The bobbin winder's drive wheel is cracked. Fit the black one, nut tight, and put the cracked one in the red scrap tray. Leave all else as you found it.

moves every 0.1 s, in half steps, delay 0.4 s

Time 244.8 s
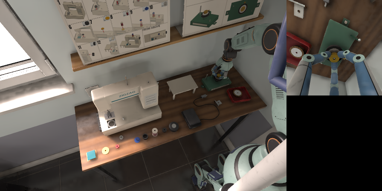C557 R609725429500600500503500600021t500482646i516509646m484510646e610601367

R500500500500612500500
R500500500500612500500
R500498500501612498500
R500500500501612498500
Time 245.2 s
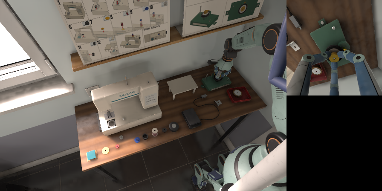C557 R610725429500600500576500565021t500482646i516509646m484510646e610601367

R500500500500610500500
R500500500500612500500
R500500500500610500500
R500500500500612500500
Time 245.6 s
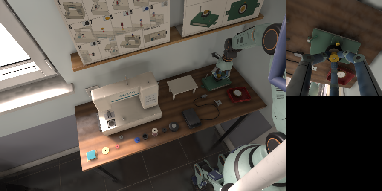C557 R610725429500600500599500487021t500481646i516509646m484510646e610601367

R500500500500604500500t500506498i492497497m506494497
R500500500500566500500t500502499i497499499m502498499
R500500500500516500500t500499500i501500500m499501500
R500500500500458500500t500497500i503501500m498502500
